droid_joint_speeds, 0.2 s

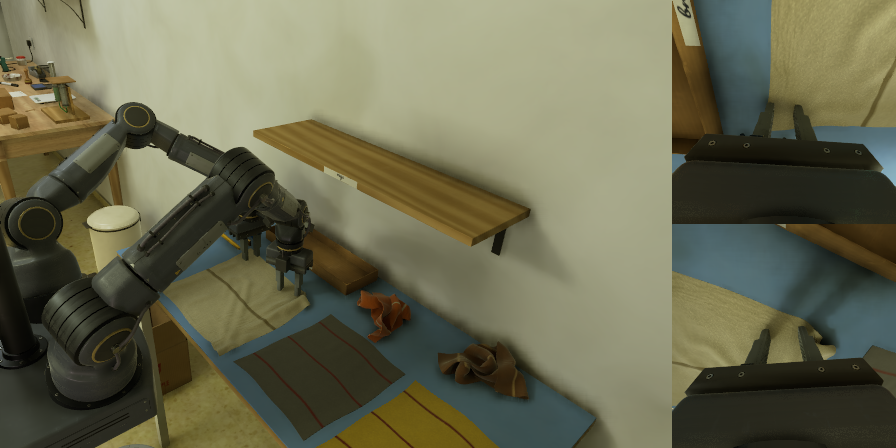R joints -12 60 4 75 -29 54 8, 559 -66 13, 0 0 -100, 42 -91 0, 40. L joints 10 61 29 76 -53 62 -51, 569 132 13, 0 -1 -100, -100 0 0, 28. Torso joints 523. Base. Camera -74 -911 784, 60 64 -48, 75 -66 6

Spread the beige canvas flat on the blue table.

[0.02, 0.05, 0.01, -0.11, 0.01, 0.06, -0.05, 0.64, -0.01, 0.05, 0.00, -0.12, 0.01, 0.04, -0.06, 0.75, 0.000, 0.000, 0.000, 0.00]
